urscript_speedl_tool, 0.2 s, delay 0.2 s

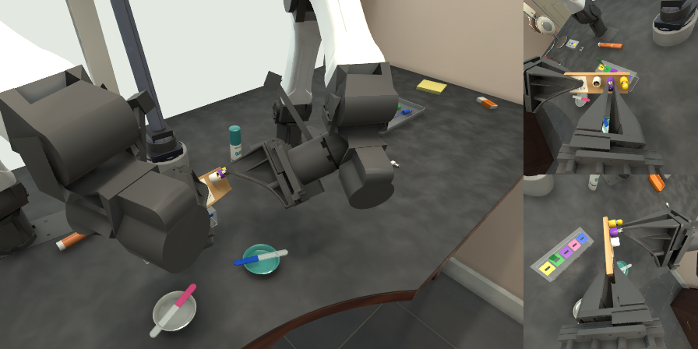R -88 304 358, 38 71 60, 87 -50 4, 8. L -44 307 418, -87 49 -4, 30 58 76, 9. Camera 447, 0 61 79, 100 0 0

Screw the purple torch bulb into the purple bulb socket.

speedl(in_tool([-0.002, -0.001, 0.000, 0.00, 0.00, 0.00]), a=5) # right
rq_move(255) # right
speedl(in_tool([-0.002, 0.005, 0.002, 0.00, -0.02, 2.09]), a=5) # left
rq_move(242) # left
